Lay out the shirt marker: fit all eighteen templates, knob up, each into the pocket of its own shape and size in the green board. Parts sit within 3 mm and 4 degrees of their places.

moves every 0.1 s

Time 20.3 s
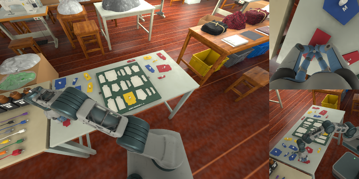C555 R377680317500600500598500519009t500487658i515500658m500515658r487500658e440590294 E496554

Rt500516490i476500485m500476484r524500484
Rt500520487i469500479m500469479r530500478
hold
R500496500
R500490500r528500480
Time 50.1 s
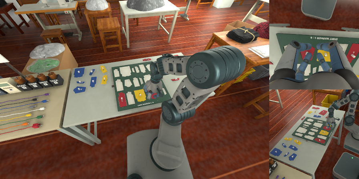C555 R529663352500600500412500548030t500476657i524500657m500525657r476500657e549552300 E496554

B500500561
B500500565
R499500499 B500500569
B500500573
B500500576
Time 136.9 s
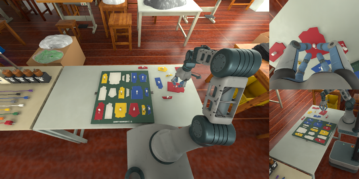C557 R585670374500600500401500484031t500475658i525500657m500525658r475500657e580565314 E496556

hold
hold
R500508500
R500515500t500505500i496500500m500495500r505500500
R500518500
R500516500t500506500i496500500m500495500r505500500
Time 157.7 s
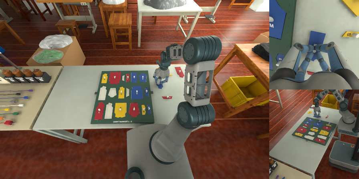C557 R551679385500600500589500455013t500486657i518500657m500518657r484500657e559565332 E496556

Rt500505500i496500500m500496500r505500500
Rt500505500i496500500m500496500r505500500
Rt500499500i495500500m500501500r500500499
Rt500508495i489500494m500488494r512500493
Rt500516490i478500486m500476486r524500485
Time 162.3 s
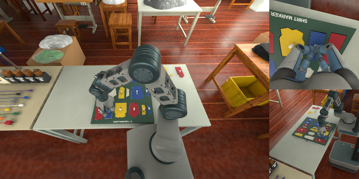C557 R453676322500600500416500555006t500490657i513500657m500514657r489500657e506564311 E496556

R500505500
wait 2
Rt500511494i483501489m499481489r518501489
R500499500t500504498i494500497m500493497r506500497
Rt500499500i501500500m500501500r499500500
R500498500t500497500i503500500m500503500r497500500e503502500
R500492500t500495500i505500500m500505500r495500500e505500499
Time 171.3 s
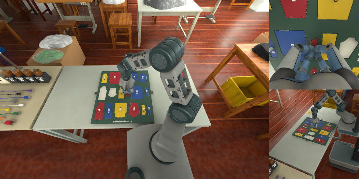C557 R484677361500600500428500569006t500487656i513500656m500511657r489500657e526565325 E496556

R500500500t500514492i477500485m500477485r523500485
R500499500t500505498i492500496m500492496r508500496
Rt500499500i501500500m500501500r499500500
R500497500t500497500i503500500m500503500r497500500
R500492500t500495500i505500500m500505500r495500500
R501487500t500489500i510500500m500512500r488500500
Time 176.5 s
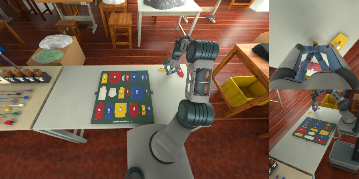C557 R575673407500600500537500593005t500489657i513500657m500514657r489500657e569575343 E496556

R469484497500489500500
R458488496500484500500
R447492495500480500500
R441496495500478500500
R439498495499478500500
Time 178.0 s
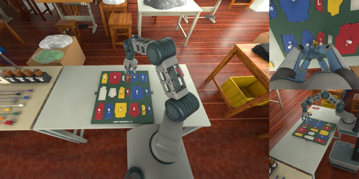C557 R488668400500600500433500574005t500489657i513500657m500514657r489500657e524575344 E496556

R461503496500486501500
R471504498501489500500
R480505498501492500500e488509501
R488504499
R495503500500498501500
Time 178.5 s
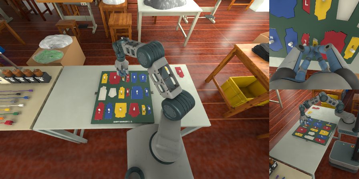C557 R474670399500600500420500561005t500489657i513500657m500514657r489500657e515580345 E496556

hold
hold
hold
Ri470501478m500469478r529501478
hold
R500503499t500518488i470501478r529501479
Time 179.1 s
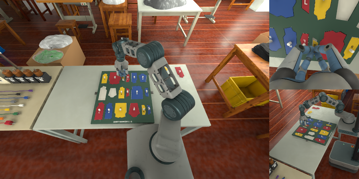C557 R473670399500600500420500560005t500489657i513500657m500514657r489500657e515580345 E496556

R501508499
R501511500500501499500
R501511500
R500510500500500500500
R501508500t500518489i470501478r529501479
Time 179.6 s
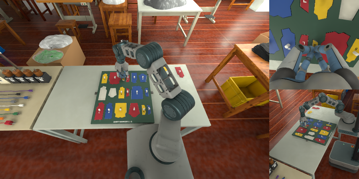C557 R474675398500600500420500560005t500489656i513500657m500514657r489500657e514582346 E496556

R501506500i470501478r529501479
R500505500i470501478r529501479
R500504500i470501478r529501479
Ri470501478r529501479
Ri470501478r529501479
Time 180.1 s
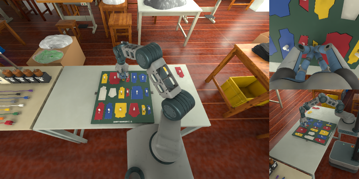C557 R474677399500600500420500560005t500489656i513500657m500513657r489500657e514583347 E496556

Ri470501478r529501479
Ri470501478r529501479
Rt500514492i476501484m500476484r523501485
R500500500t500505498i491500496m500491496r508500496
R500499500t500499500i501500500m500501500r499500500
Rt500497500i503500500m500503500r497500500
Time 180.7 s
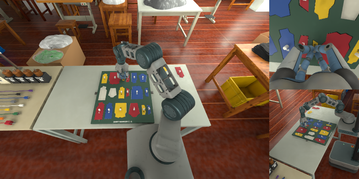C557 R474677398500600500420500560009t500487657i515500658m500515658r487500657e514582346 E496556

R500498500t500495499i505500499m500505499r495500499
R500493500t500488500i511500500m500511500r488500500
R501487500i509500500m500509500r490500500
R506484502500498500500t500494501m500505501
R514485505500495500500i502500500m500501500
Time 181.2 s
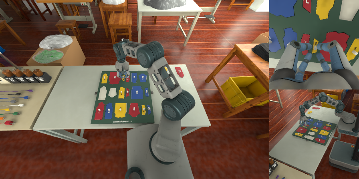C557 R475672399500600500419500559030t500476657i525500657m500525657r476500657e515580346 E496556

R526487509500492500500
R537490511500488500500
R549493516500484500500
R557495519500481500500t500499500
R562498520500480500500
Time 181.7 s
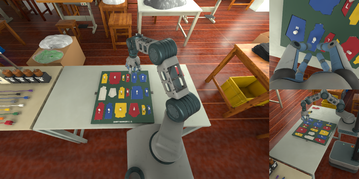C557 R499668406499600500406499535030t500476657i525500657m500525657r475500657e528577346 E496556

R562499520500479499500e534504504
R562500520500479499500
R561500520500480500500
R562500520500480500500
R562500520500479499500
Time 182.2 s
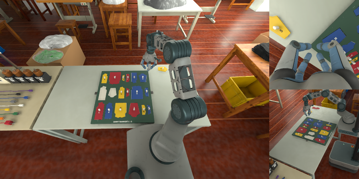C557 R531667417500600500400500498031t500475657i525500657m500525657r475500657e545579350 E496556

R562500519500479499500
R560500519500480500500
R555501517500482500500
R546503515501485500500
R534504512501488499500
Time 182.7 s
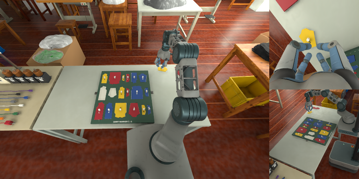C557 R559668425499600500406499467031t500475657i525500657m500525657r475500657e559586355 E496556

R525504508501492499500
R515505505500495499500
R509504503500497500500
hold
hold
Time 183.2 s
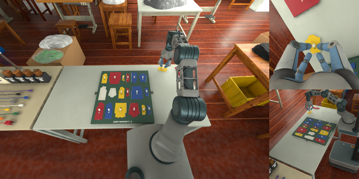C557 R565670427500600500408499460031t500475657i525500657m500525657r475500657e562590357 E496556

R500500500
hold
hold
R500508500e502505499
R500515500t500505500i496500500m500496500r504500500e502508501
R500518500e501508501
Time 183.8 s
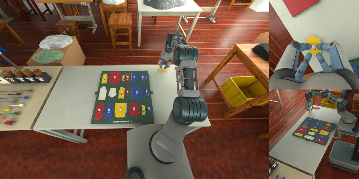C557 R565674428500600500408500460027t500478658i523500657m500523657r477500657e563592357 E496556

R500516500t500505500i496500500m500496500
R500512500t500505500i496500500m500496500r504500500
R500508500t500505500i496500500m500496500r504500500
R500504500t500505500i496500500m500496500r504500500
R500502500t500505500i495500500m500495500r504500500
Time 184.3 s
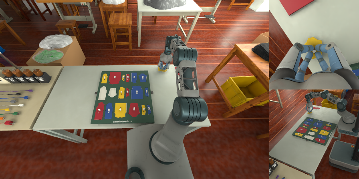C557 R565679428500600500408500460013t500485658i517500657m500517657r482500657e563594358 E496556

Rt500505500i495500500m500495500r504500500
Rt500505500i495500500m500495500r504500500
Rt500500499i495500500m500501500r504500501
Rt500500499i501500500m500501499r504500500
Rt500507497i493500496m500491496r506500497
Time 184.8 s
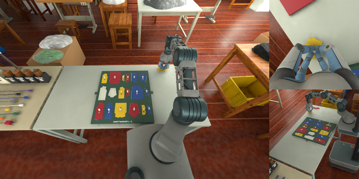C557 R565679428500600500408500460010t500487658i515500658m500516658r486500658e563594358 E496556

Rt500515493i481500489m500478489r517500489
Rt500518491i475500485m500474486r522500486
R500497499t500516491i477500486
R500491500
R497484498501501500500
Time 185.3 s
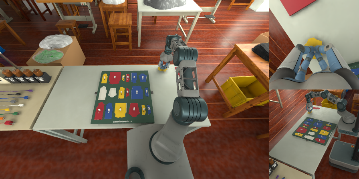C557 R565677427500600500408500460006t500490657i513500657m500514658r488500657e563594358 E496556

R492480495500503500500
R483480489500506500500
R473483484500510500500
R463488478500513500500t500516491i476500485m500474484r522500486
R455492473499517500500t500518489i473500482m500471481r525500483
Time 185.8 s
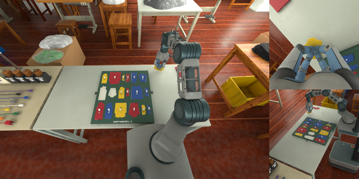C557 R552668420500600501403500476006t500490657i513500657m500514658r488500657e559583352 E496556

R449495469499519500500t500520487i470500479m500468478r528500480e480480480
R447498468499520500500t500521486i469500478m500467477r529500479e480483480
R447499467500520500500t500521487
R446500468500520501500
R446500468499519501500
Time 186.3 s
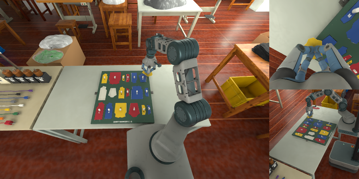C557 R525668403500600501401500512005t500490657i512500657m500514658r488500657e547573341 E496556

R447499468499519501500
R447500468499520500500
R447500468499520500500
R447500468499520500500
R448500468500520501500e476498489
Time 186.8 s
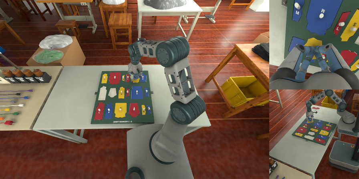C557 R497668386501600500411500546005t500490657i512500657m500514658r488500657e534569335 E496556

R448500468500520501500e476499489
R447499468500520501500e474500490
R446499468499520500500
R447500468499520500500
R451501470500518500500
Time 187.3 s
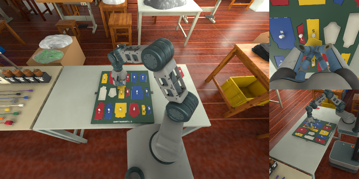C557 R469668370501600500433500575005t500490657i512500657m500514658r488500656e519568330 E496556

R458502474500516501500
R466503479500513501500
R475504485500510501500
R483504490500506500500t500520488i469501478m501467477r529501479
R490504494500503500500i469501478m501467477r529501479
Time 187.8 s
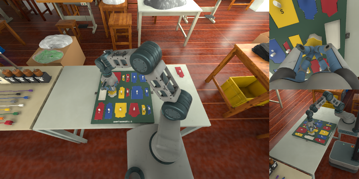C557 R455669361501600500448500586005t500490657i512500657m500514658r488500657e509570327 E496556

R495503497500502501500t500518490i472501481m501470480r526501482
Rt500514493i478501486m501475485r520501487
R500500500i478502486m501475484r520502486
Rt500514492i478502486m501475484r521502486
Ri478502486m501475485r521502487
R500501500i478502486m501475485r521502487
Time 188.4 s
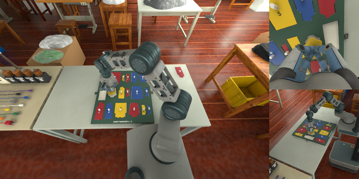C557 R454670361500600500450500586006t500490658i513500657m500514658r488500656e508570327 E496556

R501505499i477502486m501475485r521502487
R502510498i477502486m501475485r521502487
R502512498500501499500i478502486m501475484r521502487
R500511500i477502486m501475484r521502487
R500509500500500500500i477502486m501475484r521502487
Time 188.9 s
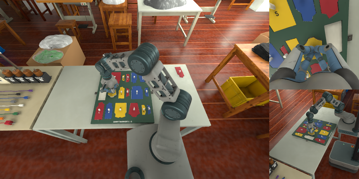C557 R454675360501600500450500587006t500490658i513500657m500514658r488500656e506572328 E496556

R500507500i477502486m501475484r521502487
R500505500i477502486m501475484r521502487
R500504500i477502486m501475485r521502487
R500503501t500516491i476502485m501474484r522502486
Rt500518490i473502482m501471481r525502483
Rt500520488i470502479m501468478r528502480
Rt500520487i469502478m501467477r529502479
Ri469502478m501467477r529502479
R500503500i469502478m501468477r529502479
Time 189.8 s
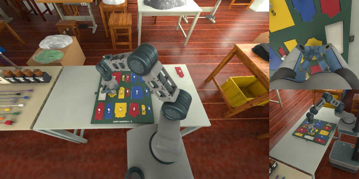C557 R454677360500600500450500586005t500490657i512500657m500514657r488500656e506573328 E496556

R500502498i469502478m501468477r529502479
R501501498i469502478m501467477r529502479
R504499500t500515492i476502485m502474484r522502486
R503500503t500514493i478502486m502475485r521502487
R500500505i478502486m502475485r521502487
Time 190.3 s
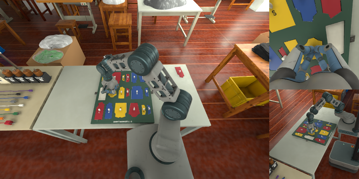C557 R454677360500600500450500586006t500490657i513500657m500514658r488500656e506572328 E496556

R497500504t501516491i474502483m502472482r524502484
R496500501t501519489i472502481m502470480r526502482
R496500499t501521487i469502478m502467477r529502479
R499500497i469502478m502467477r529502479
R501500497i469502478m502467477r529502479
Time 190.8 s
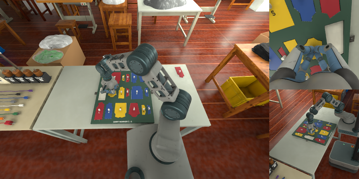C557 R454677360500600500450500587005t500490657i512500657m500514658r488500656e505573328 E496556

R501501500t501520488i469502478m502467477r529502479
R500502502i470502478m502467477r529502479
Rt501515492i476502485m502474484r522502486
Rt501516491i475502484m502472482r524502484
R500501501t501518489i472502481m502469479r527502481
Rt501520487i469502478m502467476r529502479
Rt500515491i476502485m501474484r523502485
Rt500505498i492501496m501491496r508501496
R500500501t500499500i501500500m500501500r499500500
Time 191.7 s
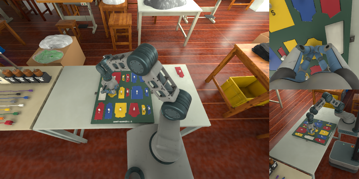C557 R454677360500600500450500586007t500489658i513500657m500515658r487500657e505573328 E496556

Rt500497500i503500500m500503500r497500500
R500498501t500495500i505500500m500505500r495500500
R500493500t500486499i513500499m500512499r487500500
R501487500i511500500m500509500r489500501
R506485502t500493500i506500500m500504500r494500501e511496497
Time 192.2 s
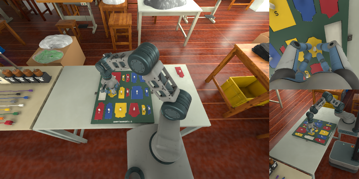C557 R454673360500600500450500586031t500475657i525500657m500525658r475500657e507571328 E496556

R513485505r499500500
R525487510
R535489514
R547493519
R555496521
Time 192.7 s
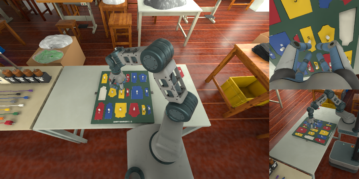C557 R472668367500600500450500587030t500475658i525500657m500525658r476500657e518567327 E496556

R559498523
R559499523
R559500523
R559500523
R559500523
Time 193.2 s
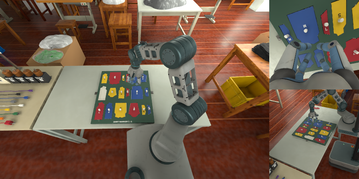C557 R503668379500600500450500586030t500475658i525500657m500525658r476500657e536564328 E496556

R559500523e530503504
R559500523e530505504
R560500523
R559500523
R558500523
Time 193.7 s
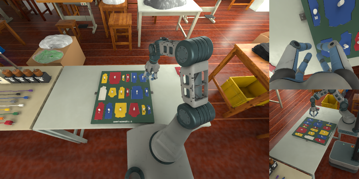C557 R534668391500600500450500586030t500475658i525500657m500525658r476500657e552566331 E496556

R559500523
R559500523
R559500523
R559500523
R559500522
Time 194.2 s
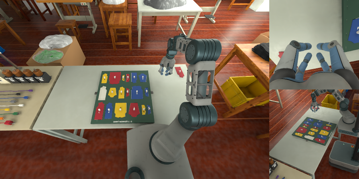C557 R565668403500600500450500586030t500475658i525500657m500525658r476500657e565570337 E496556

R559500523
R559500523e526522517
R557501523500500499500e524525516
R552502520e521525516
R543503517
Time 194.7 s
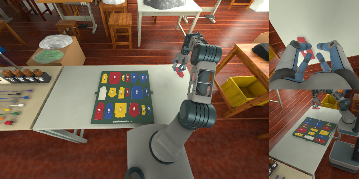C557 R594668413500600499450501586030t500475658i525500657m500525658r476500657e578582345 E496556

R532503513
R523504509
R514504506
R508504504
R504503502
